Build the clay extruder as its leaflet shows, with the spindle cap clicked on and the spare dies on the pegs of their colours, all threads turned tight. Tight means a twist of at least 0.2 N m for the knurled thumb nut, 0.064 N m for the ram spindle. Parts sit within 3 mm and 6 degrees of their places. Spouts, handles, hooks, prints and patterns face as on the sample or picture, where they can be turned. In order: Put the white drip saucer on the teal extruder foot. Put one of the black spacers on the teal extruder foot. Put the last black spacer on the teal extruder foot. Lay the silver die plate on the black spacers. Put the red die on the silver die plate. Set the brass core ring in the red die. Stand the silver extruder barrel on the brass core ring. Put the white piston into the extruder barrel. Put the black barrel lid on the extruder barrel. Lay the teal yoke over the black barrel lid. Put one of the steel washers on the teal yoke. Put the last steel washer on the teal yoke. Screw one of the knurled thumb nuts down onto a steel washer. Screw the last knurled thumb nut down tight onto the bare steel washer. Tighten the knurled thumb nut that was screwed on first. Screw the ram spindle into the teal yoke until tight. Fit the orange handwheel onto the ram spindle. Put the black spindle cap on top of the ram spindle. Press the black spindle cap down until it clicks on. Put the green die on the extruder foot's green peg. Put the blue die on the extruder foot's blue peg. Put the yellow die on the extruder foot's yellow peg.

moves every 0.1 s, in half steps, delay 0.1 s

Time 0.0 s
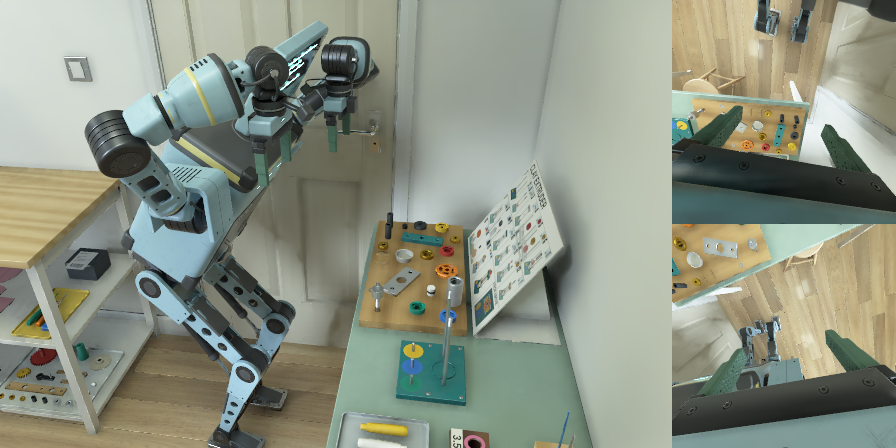C531 R465630514499600500471500404110e397600489 L497647596500600499530501595110e513619668

hold
R500496500 L500496500e505504496
R498482501e495482506 L498482501e512504490
R498468501e492466509 L498468501e512494486
R496454501499500498500e493456511 L498454501499500498500e508482485
R498444501e495452512 L498444501e504474484
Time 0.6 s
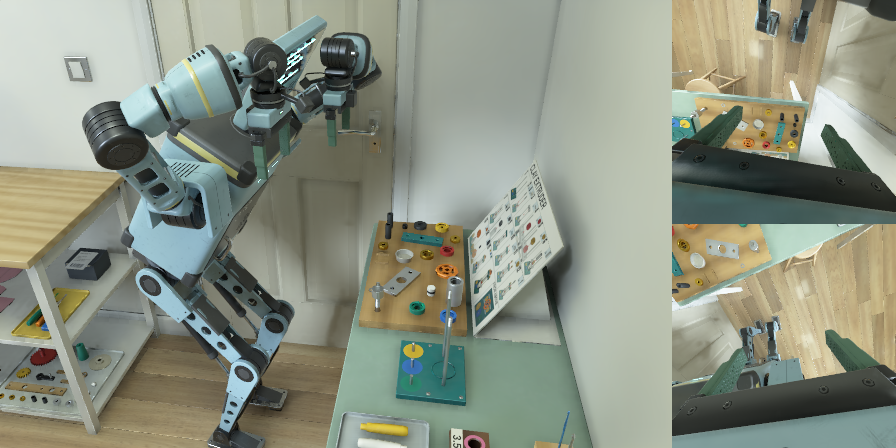C531 R464624514500600500471500404110e396596490 L497642596500600499530501595110e515618666

R498450501e497452509 L498450501e500472487
R500456500e496454507 L500456500e500470492
R500460500e495456506 L502460499e498468494
R500460500e495456506 L500460500e498468494
R500460500e495456506 L498460501e499468496
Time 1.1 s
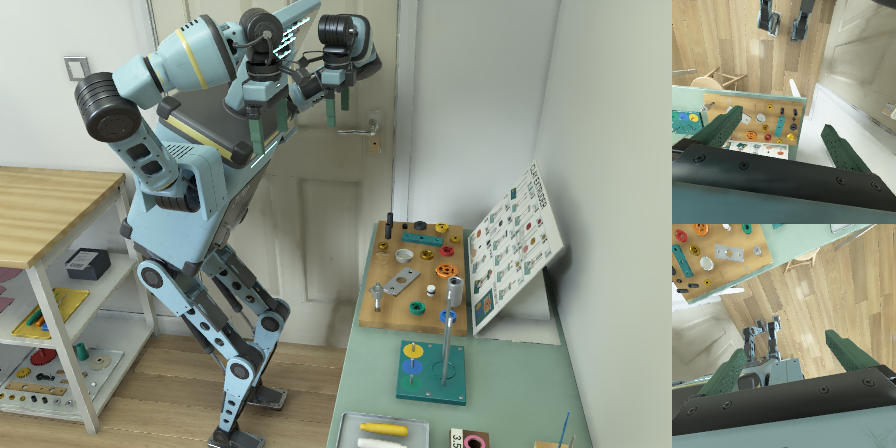C531 R464611514500600500471500404110e395584492 L497629596501600499530501595110e515611663

R500460500e495454506 L500462500e497470497
R502462499e497454505 L502464499e497470497
R504472499e499454502 L502472499e496472499
R506488498501500502500e499466498 L504486499501500502500e499480502
R504500499 L504500499
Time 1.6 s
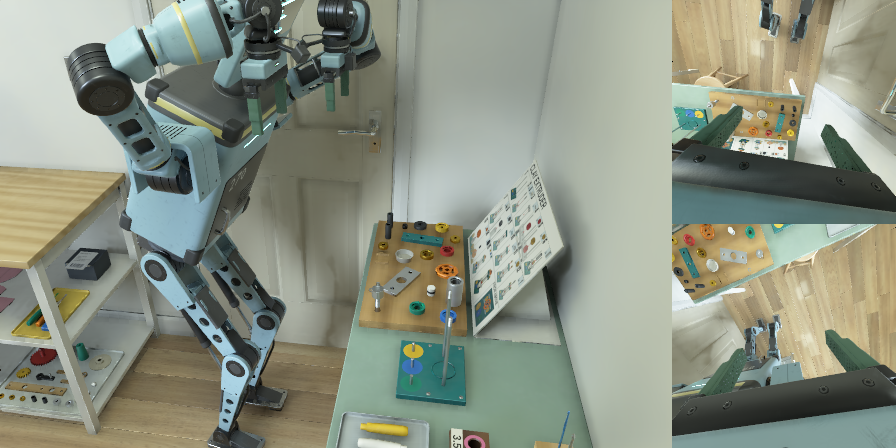C531 R464602514500600500471500404110e394572494 L497619596501600499530501596110e514602662

hold
hold
hold
hold
B500499500
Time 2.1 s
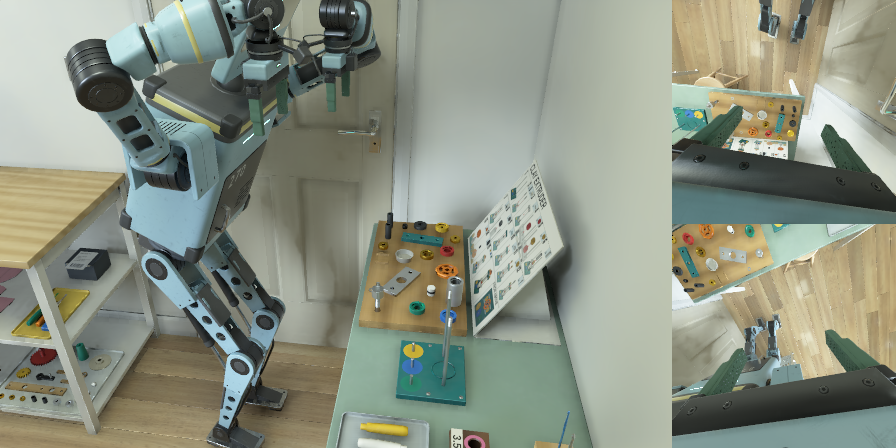C531 R465603514499600500471500404110e394570493 L497620596500600499530501596110e514602663

B501497500
B502494500
B504491500
B505487500
B506484500
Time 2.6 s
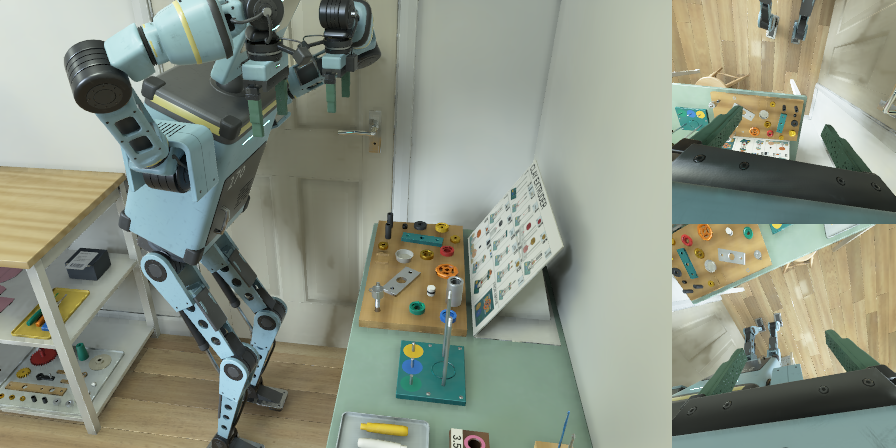C531 R465602511499600500471500404110e394570491 L497620593500600499530501596110e514602660

B506481500
B507478500
B509475500
B510472500
B510470500
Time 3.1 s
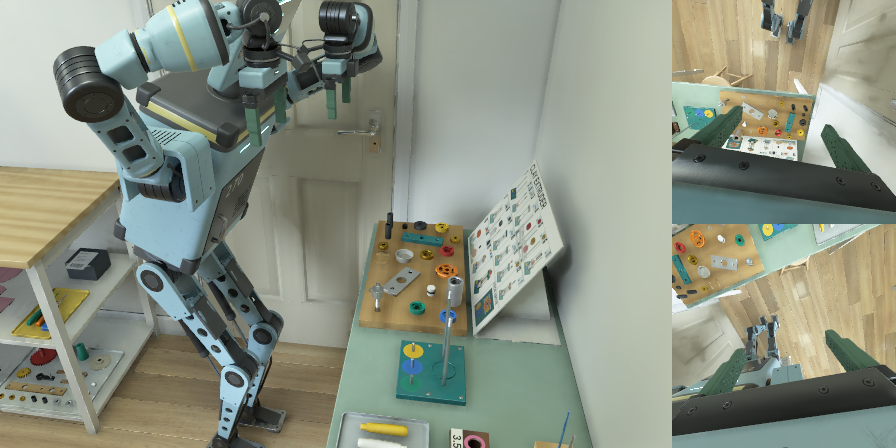C531 R465602499499600500471500404110e395570480 L498620581500600499530501596110e515602649

B511468500
B512467500
B513465500
R502500499 B513463500
B513462500
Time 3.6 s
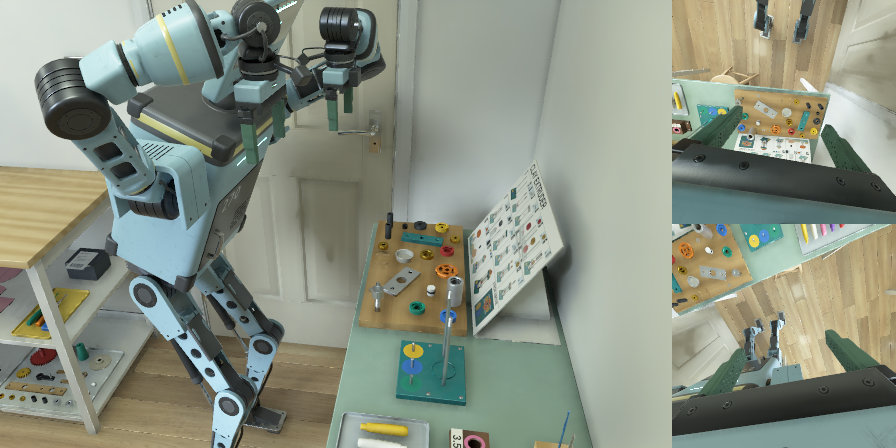C531 R466602480499600500471500404110e396570461 L499620562500600499530501596110e515602631

B513461500
B514461499
B514460499
B514460500
B514460500
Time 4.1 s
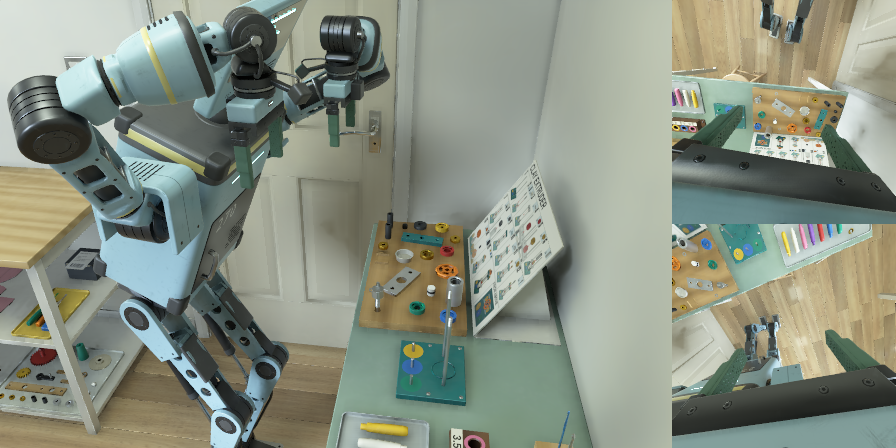C531 R467602457499600500471500404110e396570439 L500620539500600499530501595110e516602608

B514461500
B513462500
B513463500
B513464500
B512466500
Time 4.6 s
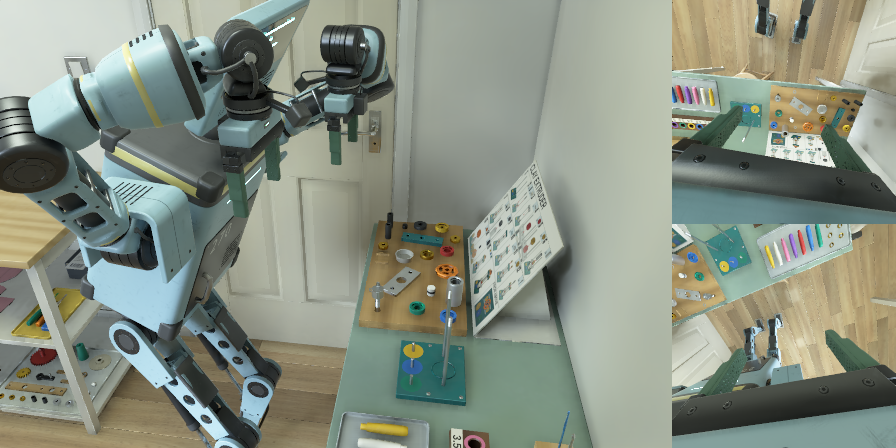C531 R468602436499600500471500404110e397570417 L500620518500600499530501595110e517602586

B511467500
B511469500
B510472500
B509475500
B508477500
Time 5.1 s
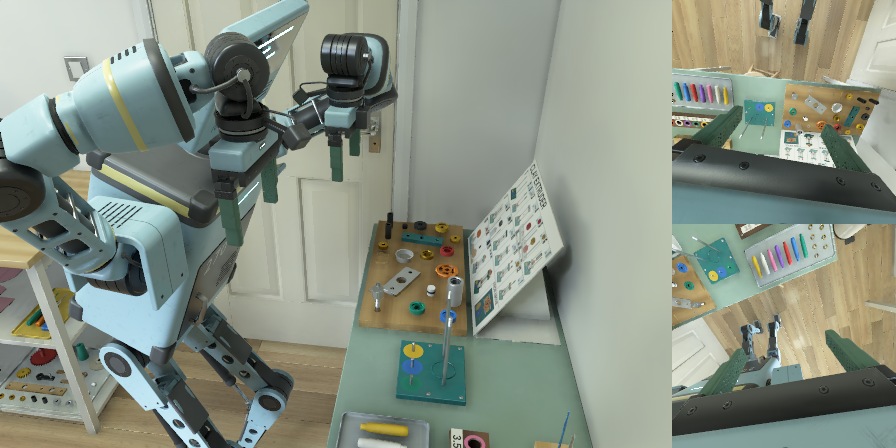C531 R468602418499600500471500404110e398570399 L501620500500600499530501595110e518602568

B507480500
B506483500
B505486500
B504489500
B503492500
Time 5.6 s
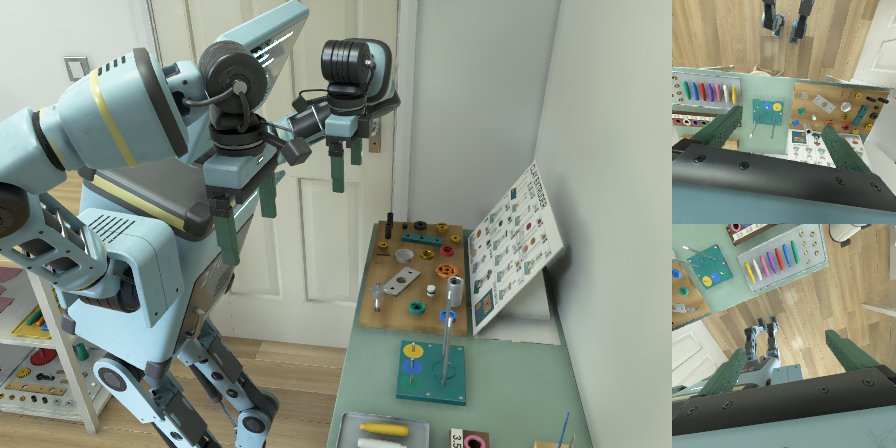C531 R469602408499600500471500404110e398570388 L501620490500600499530501595110e518602557

B502495500
hold
hold
hold
E505503
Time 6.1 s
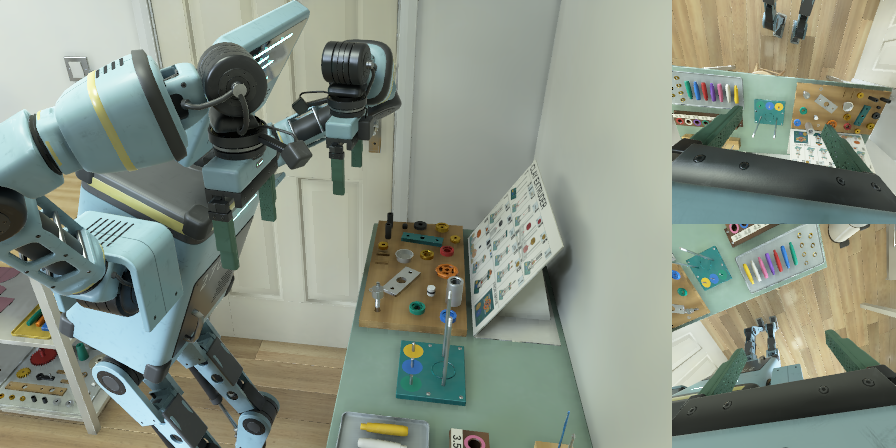C531 R469602406499600500471500404110e398570385 L502620488500600499530501595110e518602555

E526515
E558533
E590551
E610562
E610562
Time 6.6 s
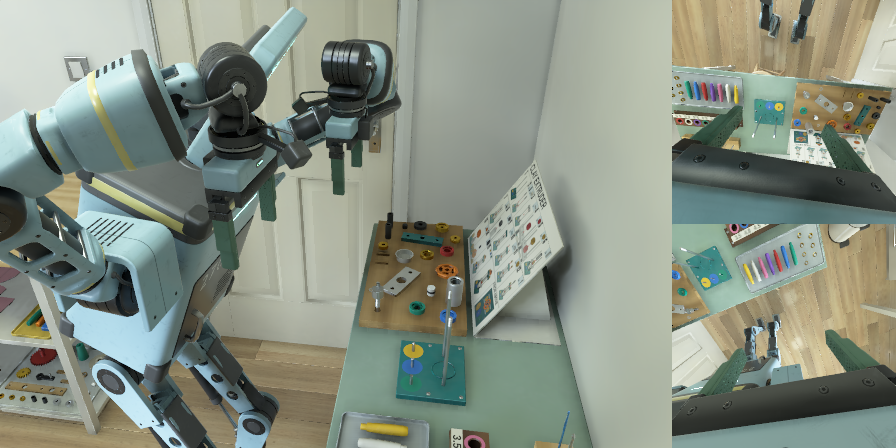C531 R469602406499600500471500404110e398570385 L502620488500600499530501595110e518602555

E591551
E558533
hold
hold
hold
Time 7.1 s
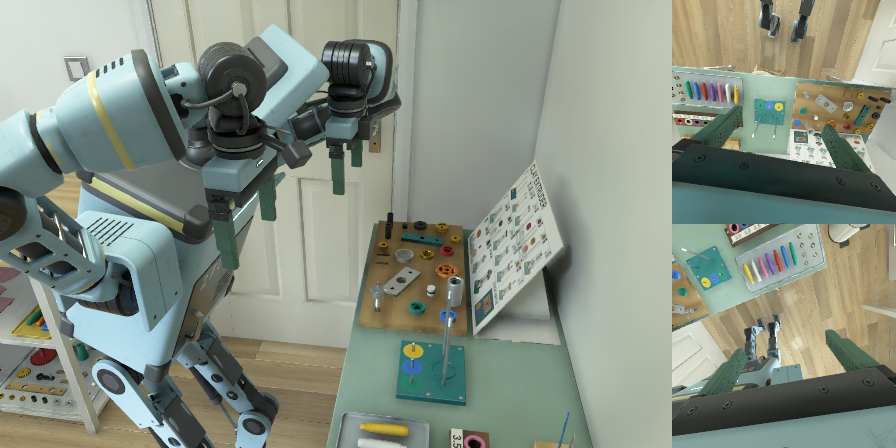C531 R469602406499600500471500404110e398570385 L502620488500600499530501595110e518602555

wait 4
L501500498
L504502495498500499500
L507504492494500498500
L511504487491500497500
L515504482487498495500e501502509
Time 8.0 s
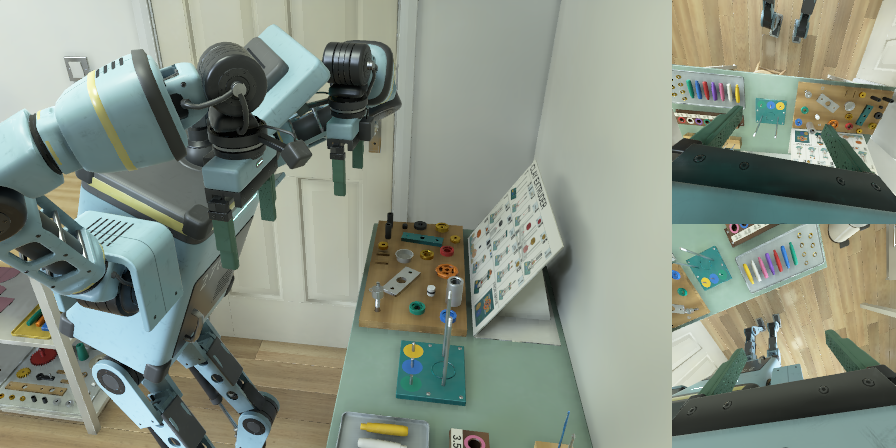C531 R469602406499600500471500404110e398570385 L502620487501600497530503595110e519602555

L519504477485498495500e500500513
L522504474481500493500e502506511
L528504470478500490500e504510514
L534502465474500489500e503508516
L539500463473502486500e503510520
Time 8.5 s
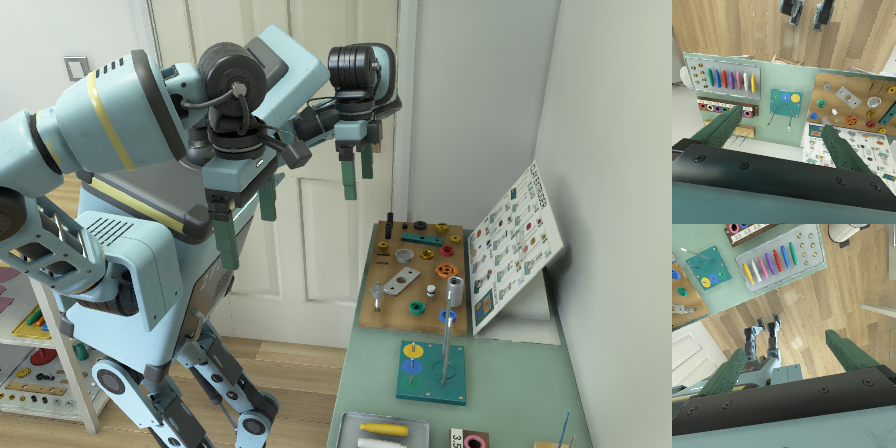C531 R469602406499600500471500404110e398570385 L507621481505599484529514595110e519604557

L542498460472502484500e504512518
L546494459469504480500e504514518
L551488459468504478500e503512522
L555480460466506475500e502512524
L558474461464508470500e502514524
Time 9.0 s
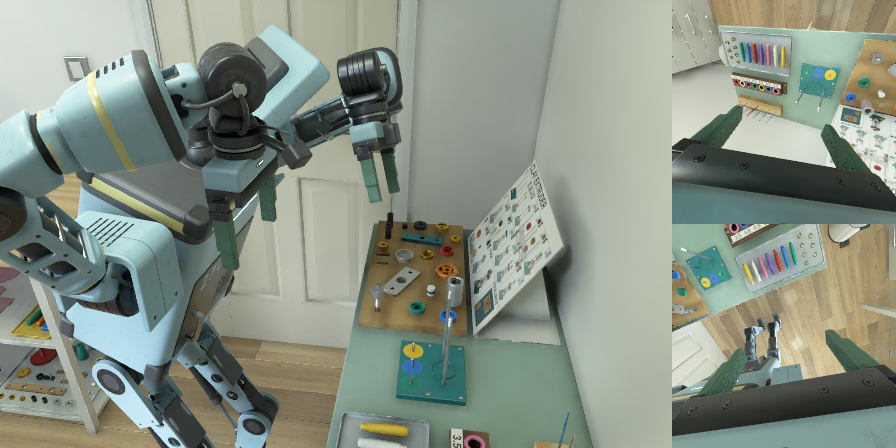C531 R469602406499600500471500404110e398570385 L519620470521587456536535586110e520607562

L560468464463508466500e504520525
L556460467465510462500e502518530
L555456471466512458500e501518526
L551450476465514454500e500518530
L543442481467516448500e500520530
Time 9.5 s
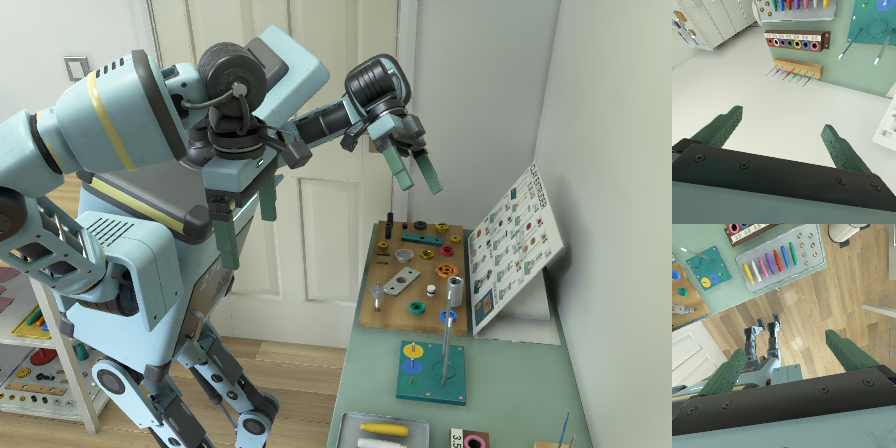C531 R469603406499600500471500404110e398570385 L535610460539559429557546569110e521611569

L534438489469518444500e499522532
L523440495472518441500e499524534
L512434502473518438500e496518537
L500430511475518434500e495518538
L489428519478518431500e492518540
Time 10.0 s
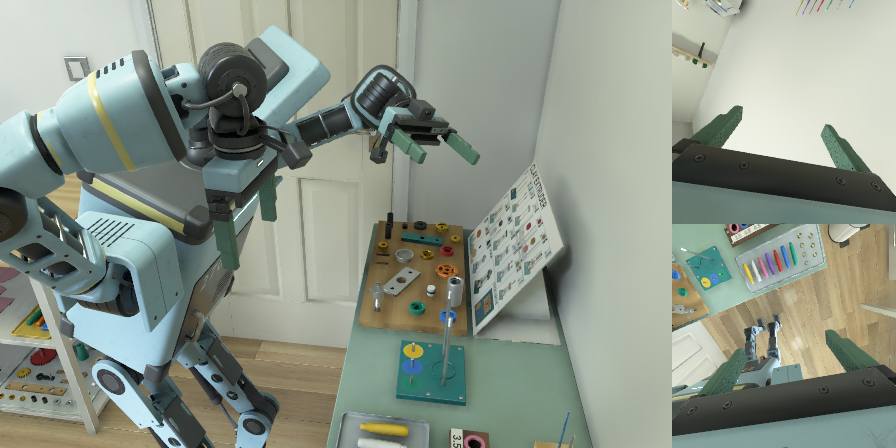C531 R469602406499600500471500404110e398570385 L543594458545513412585524547110e520616578

Re502502501 L477434528481518428500e490518539
Re500498500 L466438535484516426500e487516542
Re500496500 L454450539486516425500e485514541
L445466540492516427500e484516539
L442486539498516427500e482512538
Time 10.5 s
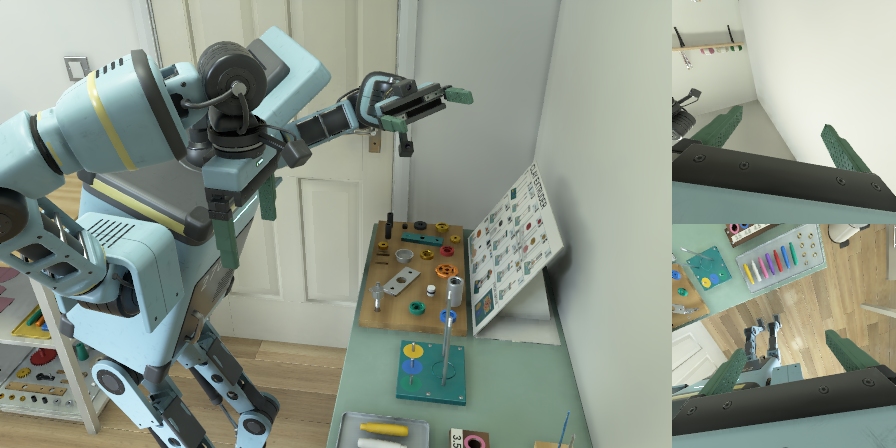C531 R469602406499600500471500404110e398570385 L535577466525473407589469533110e517620589

L438504537503514427500
L439526536509514427500
Re500504500 L443544535516514429500e478512539
L447558534522514431500e478512537
L456578535526512433500e477510536
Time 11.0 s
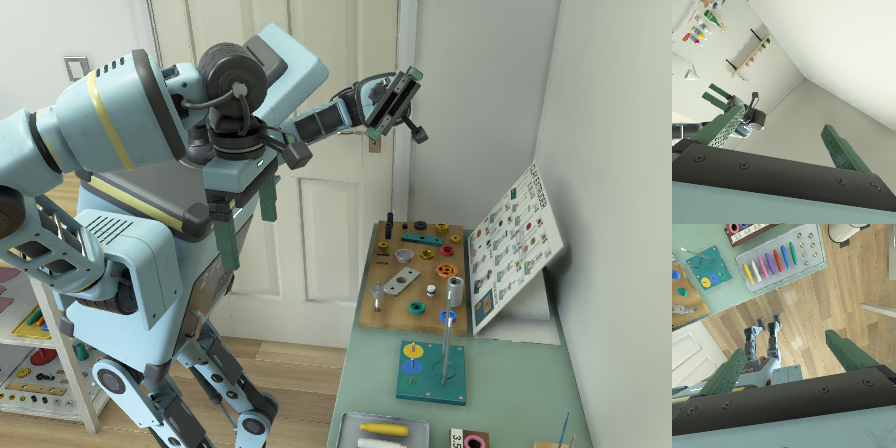C531 R469603406499600500471500404110e398569385 L519580476492472404553417519110e511623600

Re501504503 L468588537530510434500e475508536
Re499496502 L479594541535508438500e473508533
Re500494500 L493604544540506442500e474508531
L506610549541504444500e473506529
L517610555543504450500e476510525
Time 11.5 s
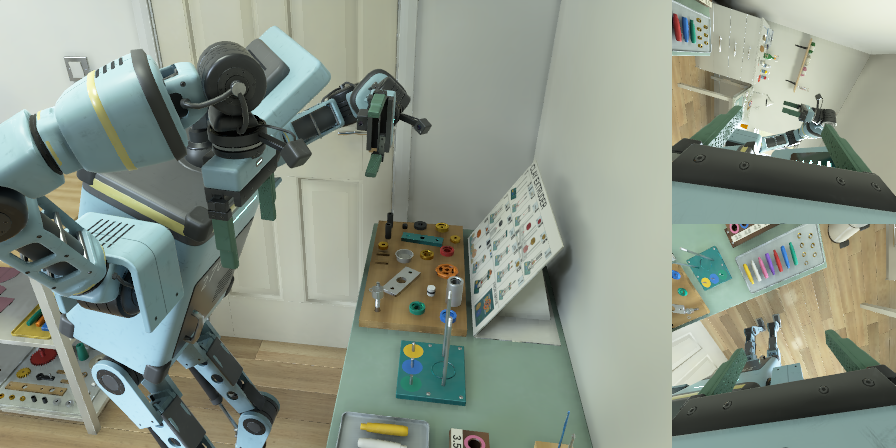C531 R469602406499600500471500404110e398570386 L512605487478511403498401489110e504626610

L527606562546500455500
L534600567546498459500
L538590573546496461500
L540584578544494465500
L543574581544492467500
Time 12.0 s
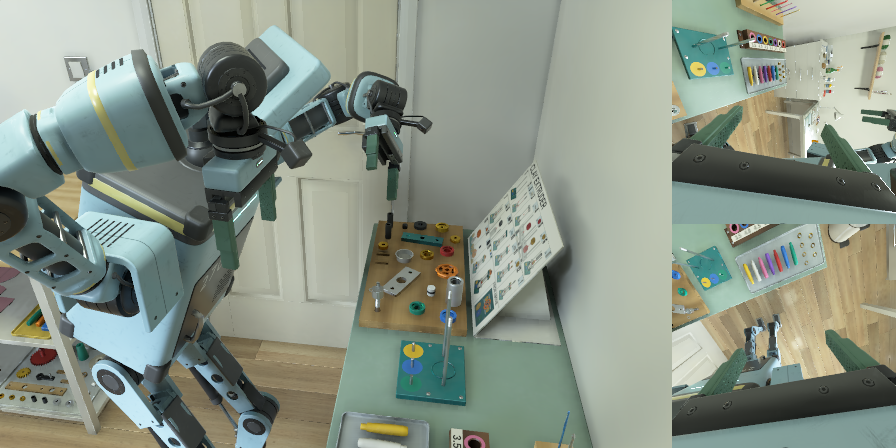C531 R469602406499600500471500404110e398570386 L520632504492556417459422452110e497628617

L545564584544492471500
L543556583542490477500
L539546582539490480500
L535538580536488481500
L532530577534488482500
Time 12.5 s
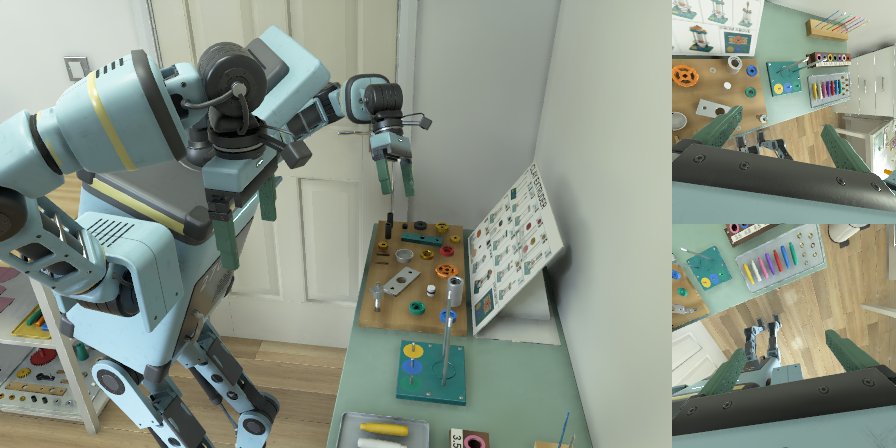C531 R469602406499600500471500404110e398570386 L531649526516582444449459425110e491629622

L528524571531488485500
L523520566527490488500
L519516560525490490500
L514512550522492493500
L511508542517492493500
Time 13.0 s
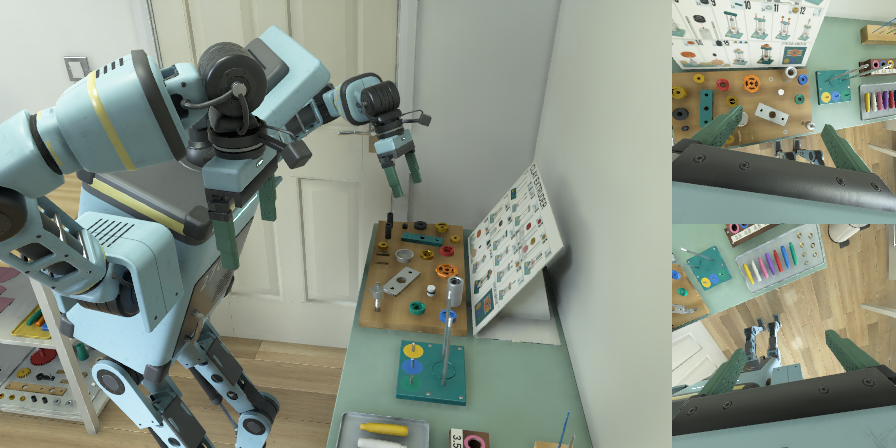C531 R469602406499600500471500404110e398570385 L539655545532590470454487412110e486631625

L509504535513494494500
L508502526510494497500
L505502517507496498500
L502502507
hold
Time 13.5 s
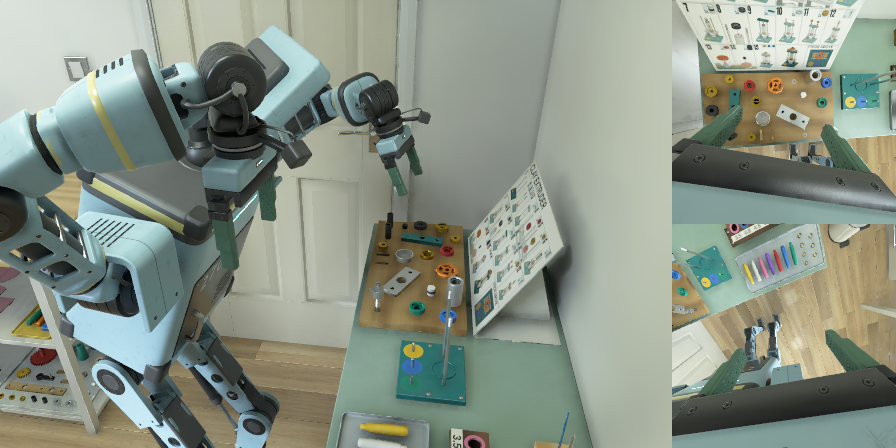C531 R469602406499600500471500404110e398570386 L541656553537591482458499409110e485631626

L500500500
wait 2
L499514508499502497500
L500530517496506492500
L499558521496510488500
L499580521495512485500
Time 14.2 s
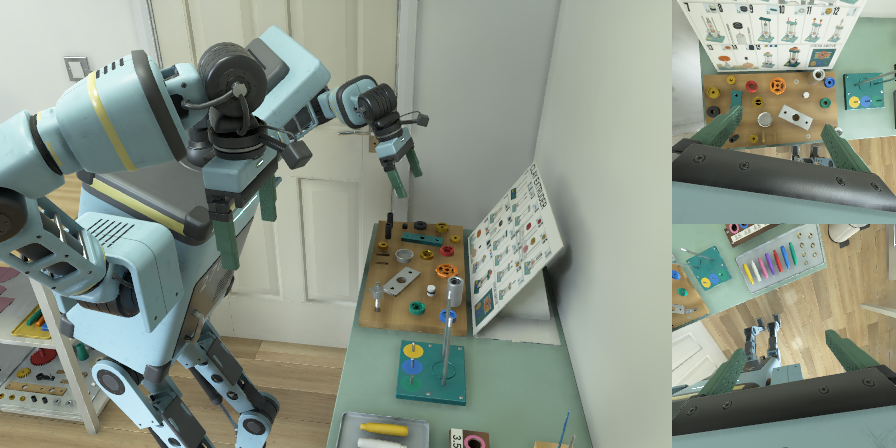C531 R469602406499600500471500404110e398570386 L541660555539590481457500410110e481633628

L500590519493512485500
L500592519490512486460
L500594517490512486460
L500594517491512484460
L498592516491514484468
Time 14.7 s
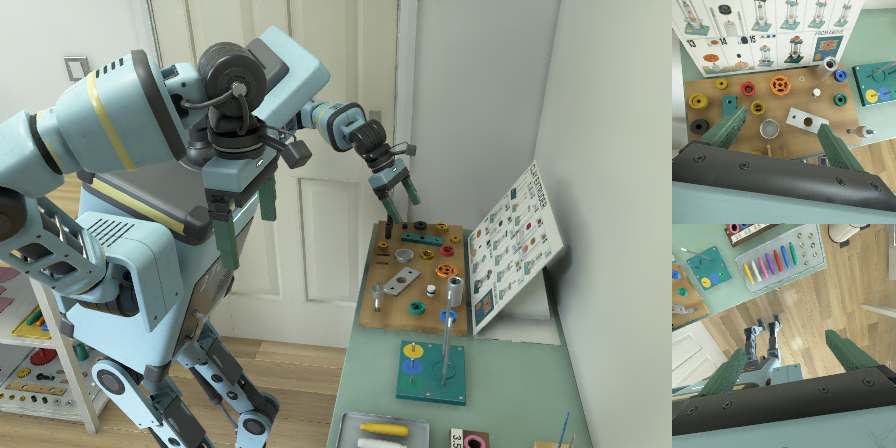C531 R469602406499600500471500404110e398570385 L541683560548583471447500415091e465638635

L498590516490512486500
L501586515490512486500
L500576513489510488500
L499554510493508491500
L500532506496504494500
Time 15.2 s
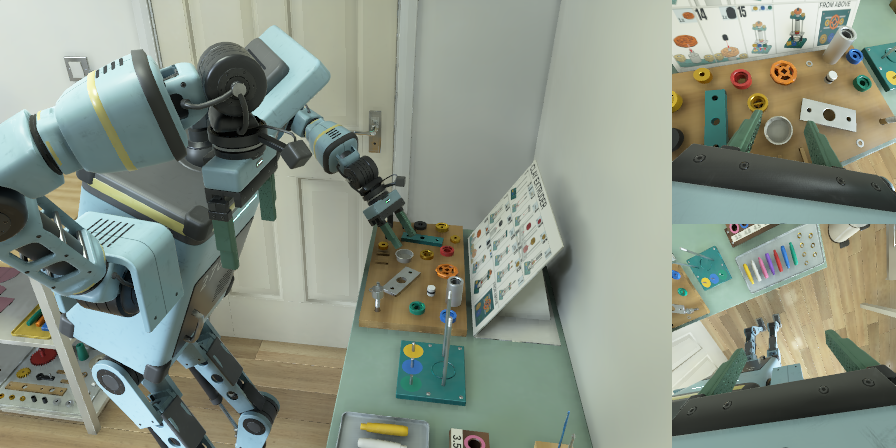C531 R469602406499600500471500404110e398570385 L541707564554573458438501421059e459638636

L501514503499502497500
L500504500
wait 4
L500500500
hold
hold
L499512496
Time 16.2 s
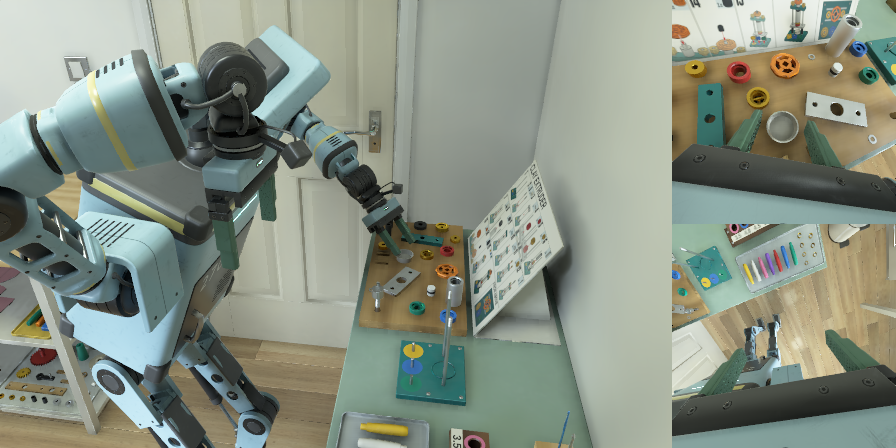C531 R469602406499600500471500404110e398570386 L541711565555571456436501423059e460638636

L498524493497500501500
L500528494
L501524498
L498514499
hold
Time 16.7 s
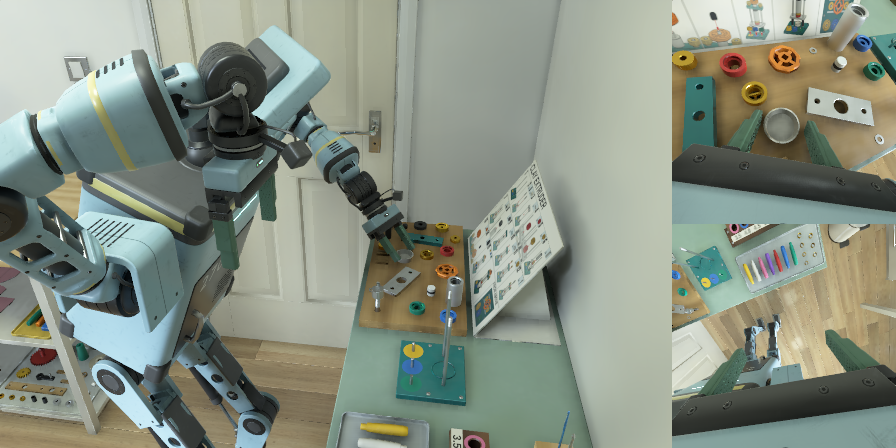C531 R469602406499600500471500404110e398570386 L541716564554571455436499423059e463639635

hold
L500500500500500500484
hold
hold
hold
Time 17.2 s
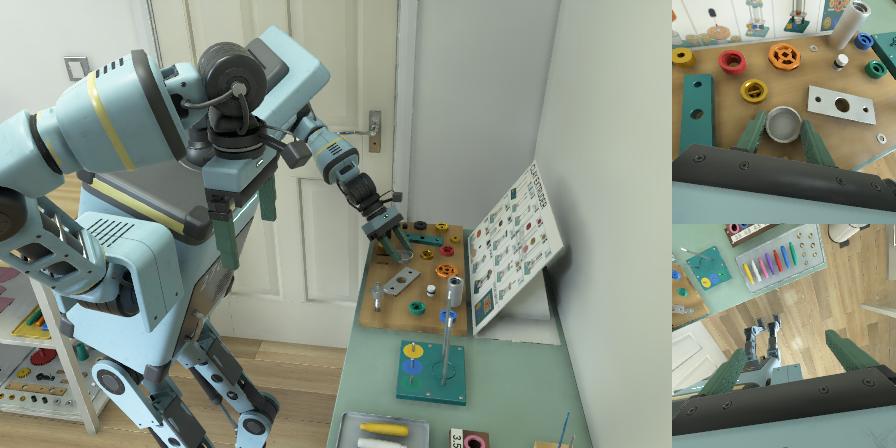C531 R469602406499600500471500404110e398570386 L541717564554571455436499423048e463639635

hold
L500500500500500500495
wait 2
L504482489500496500500
L507464473500494500500
L505456443502492501500
L502458416500488500500
L499464400500486500500
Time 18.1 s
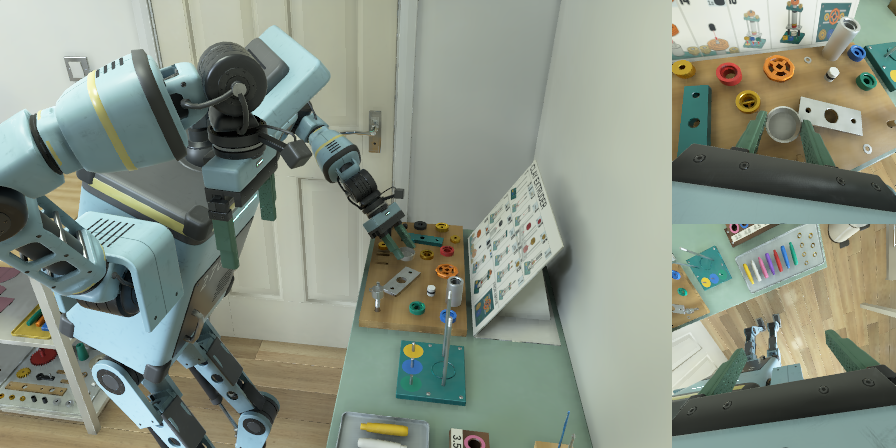C531 R469602406499600500471500404110e398570386 L542711558556571457439500420047e465640635

L494472396500486500500
L491478395500486500500e609506445
L489482394500484500500e617508427
L489486394501484498500e619512410
L487494393500486500500e614518394
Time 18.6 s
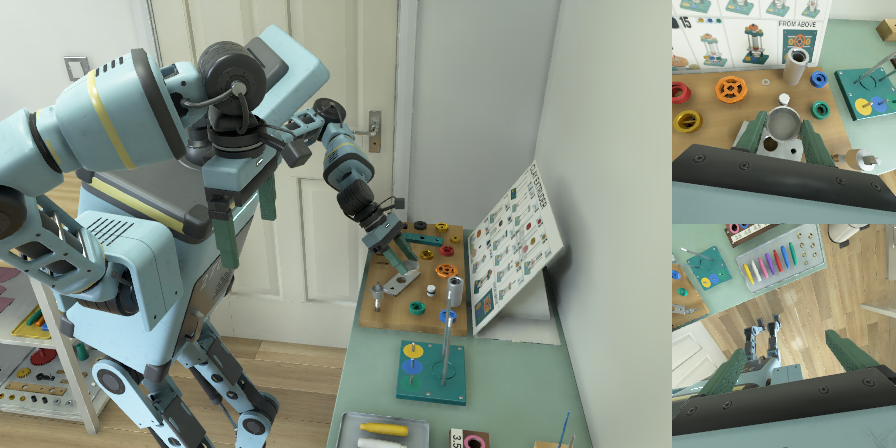C531 R469602406499600500471500404110e398569386 L540703530561571465451500413047e491642622

L489494392500486500500e605518382
L489496394500486500500e591520369
L489498392500486500500e576522364
L491504393500486500500e560524360
L496510390500486500500e545524361
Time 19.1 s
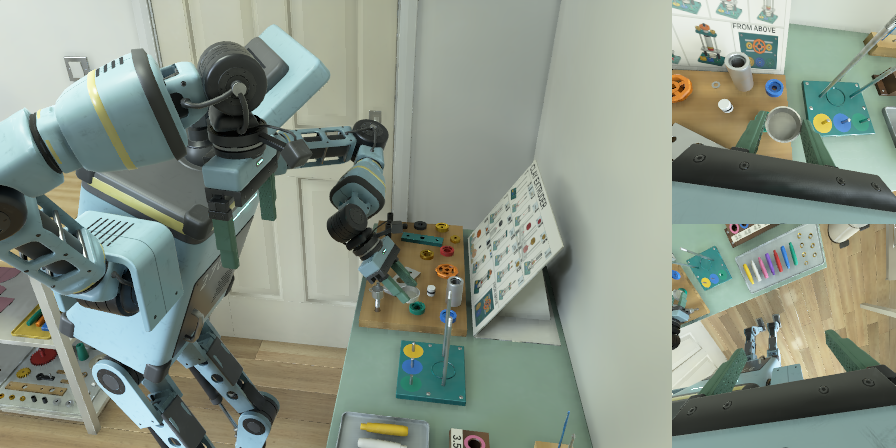C531 R469602406499600500471500404110e398570386 L537702502566571474463500407047e518647590

L504514393500486500500e528524366
L515522397500486500500e516526378
L528528404498486499500e505526391
L548536419498486499500e497526412
L562540439500488500500e492522433
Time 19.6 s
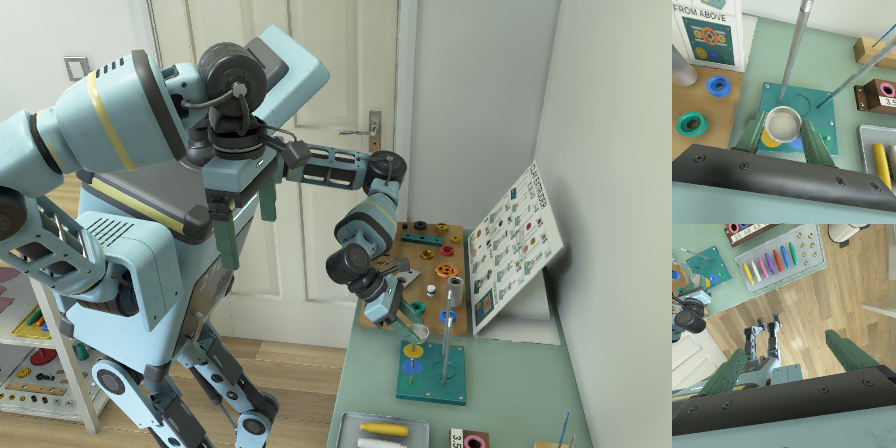C531 R469602406499600500471500404110e398570386 L539706476568571482475500403047e525654556

L558538463500492500500e493518459
L547526483499494497500
L527514497
hold
L501500503
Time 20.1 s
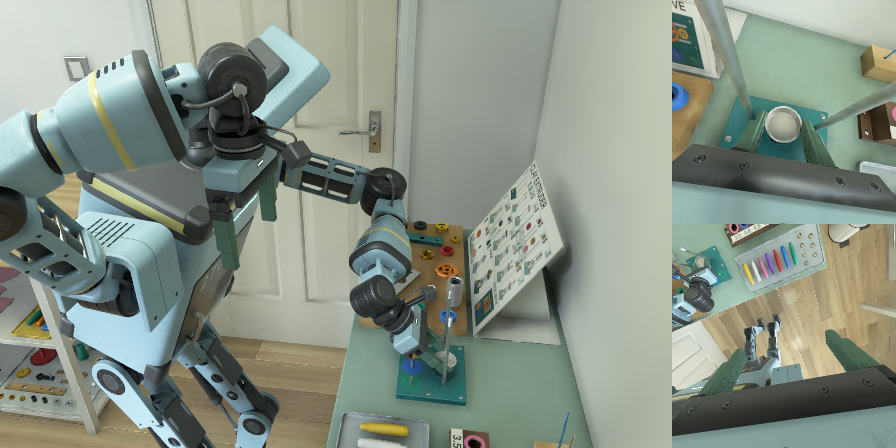C531 R469602406499600500471500404110e398570385 L552715464570570489484500401047e523658545

hold
hold
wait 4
L498508499499500502500
L498516499
L498518499
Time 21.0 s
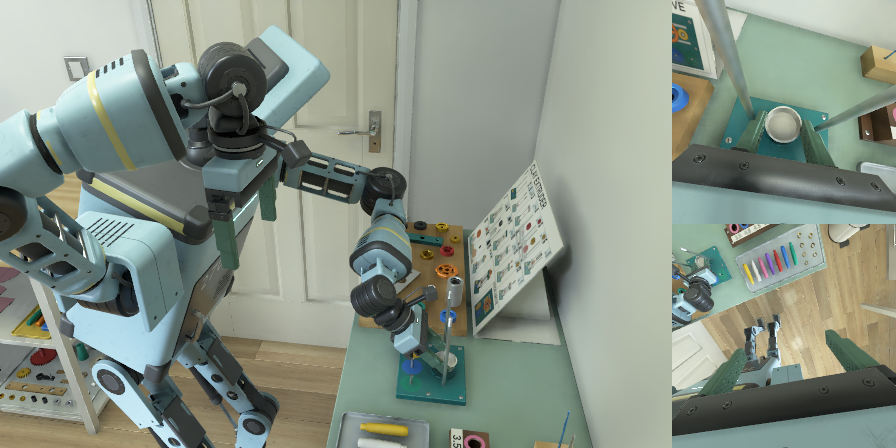C531 R469602406499600500471500404110e398570385 L552715464570571488484500401047e523659545

L500512500
L500510500
L500510500
hold
hold
